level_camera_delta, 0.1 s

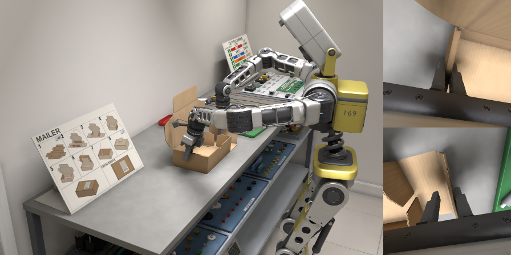R 145 794 1869, 0 100 -1, 47 1 88, 29. L -18 793 1586, -24 96 13, 47 0 88, 9. Base. Camera 1699, 0 38 92, 100 0 0

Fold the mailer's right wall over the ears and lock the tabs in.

R499516502501500500499 L501508500500500499491 B500500500
